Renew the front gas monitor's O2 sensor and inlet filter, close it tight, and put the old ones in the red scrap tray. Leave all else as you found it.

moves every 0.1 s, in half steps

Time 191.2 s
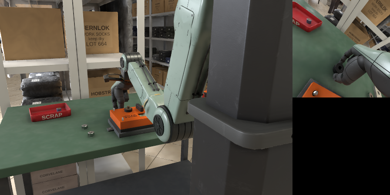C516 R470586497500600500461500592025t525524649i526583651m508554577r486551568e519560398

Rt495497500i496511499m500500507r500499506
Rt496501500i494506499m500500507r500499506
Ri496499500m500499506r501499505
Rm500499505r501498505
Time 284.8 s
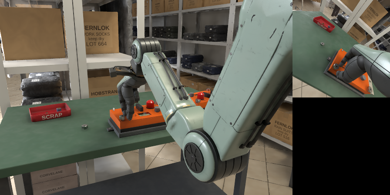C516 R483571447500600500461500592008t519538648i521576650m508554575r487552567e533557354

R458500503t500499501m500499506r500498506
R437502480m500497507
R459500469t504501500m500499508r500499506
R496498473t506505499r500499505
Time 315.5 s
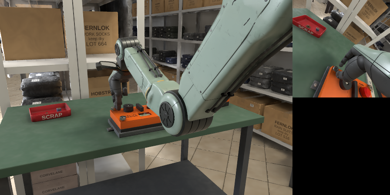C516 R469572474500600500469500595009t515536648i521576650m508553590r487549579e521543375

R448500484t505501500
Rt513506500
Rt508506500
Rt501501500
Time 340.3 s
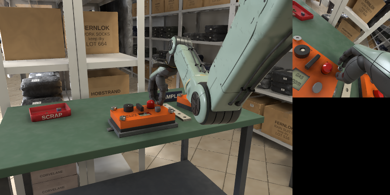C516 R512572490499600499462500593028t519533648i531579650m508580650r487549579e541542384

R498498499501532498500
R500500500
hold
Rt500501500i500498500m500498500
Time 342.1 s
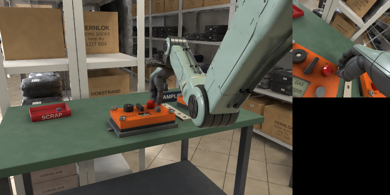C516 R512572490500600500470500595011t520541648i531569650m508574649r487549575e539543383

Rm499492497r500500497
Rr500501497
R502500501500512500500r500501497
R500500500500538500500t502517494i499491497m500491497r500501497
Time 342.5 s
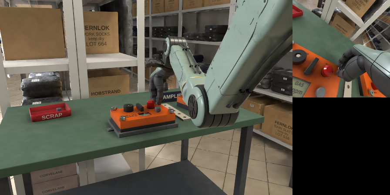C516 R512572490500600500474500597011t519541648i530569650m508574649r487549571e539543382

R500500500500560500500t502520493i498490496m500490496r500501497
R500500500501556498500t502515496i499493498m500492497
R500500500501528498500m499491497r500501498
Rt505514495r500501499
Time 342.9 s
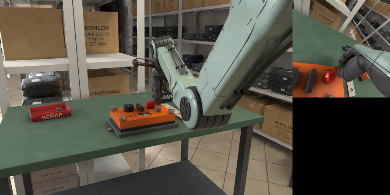C516 R512572490500600500508500600011t516541648i531568649m509575650r487551568e534543381

Rt506516495m499490496
R502500501500500500500t506519493i498493497m499489495
Rt503510497i499496498m500494497
Rt500501500i500499500m500499500
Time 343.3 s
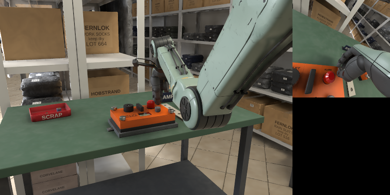C516 R512572490500600500509500600011t517541648i531568649m508574649r487551568e534543381

Rt500499500i500501500m500501500
Rm500501500
Rt500500499i500501500m500501500
Rt500499500i500501500m500502500
Rt500496500i500504500m500505500
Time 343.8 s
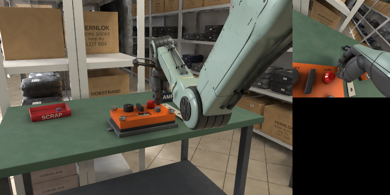C516 R512572490500600500509500600016t517538648i531570650m508577650r487551568e534543381

Rt501493501i500511500m500506500r500498505
Rt502495500i499509500m500503500r500497508
Rt502497500r500498509
R498488499t501498500i500502500r500499507
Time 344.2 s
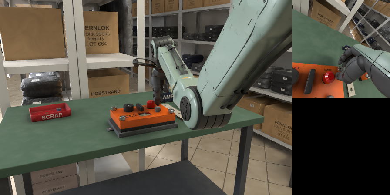C516 R512572490500600500509500600028t519533648i530580650m508581650r487548576e534543381

R500466500t501495500i500505500m500504500r500500504
R500444494500492500500t501492500i500508500m500507500r500500502
R502426484500476500500t501489500i500510500m500510500
R503416475500462500500t500489500i500511500m500511500r500500501
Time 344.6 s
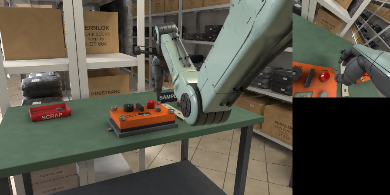C516 R512558488500600501496499600047t520523648i531589650m508590650r487548579e535542383

R505416470500452500500t500489500i500511500m500511500
R505424470497452501500t500490500i500509500m500509500
R504436474497460501500i500506500
R503454482498470499500
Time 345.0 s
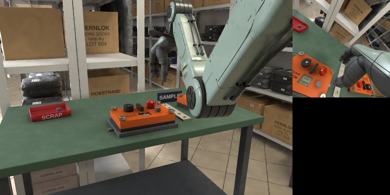C516 R513543482500600501465499593068t519512648i531600650m508600650r487548580e539539387

R501478492m500501500
hold
R500500500499500502500
hold
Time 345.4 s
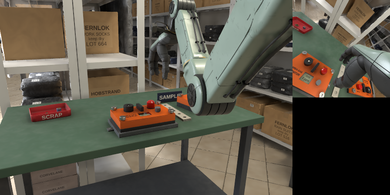C516 R513541481500600500461500592070t519511648i531601650m508600650r487548580e540538389

hold
hold
hold
hold
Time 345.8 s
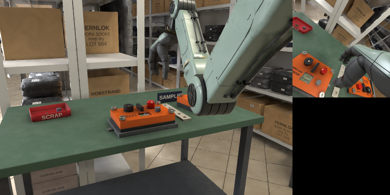C516 R513541481500600500461500592070t519511648i531601650m508600650r487548580e540538389

hold
hold
hold
hold
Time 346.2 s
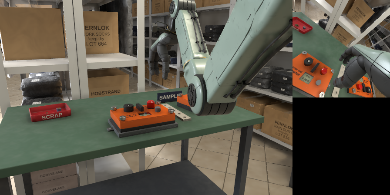C516 R513541481500600500461500592070t519511648i531601650m508600650r487548580e540538389

done
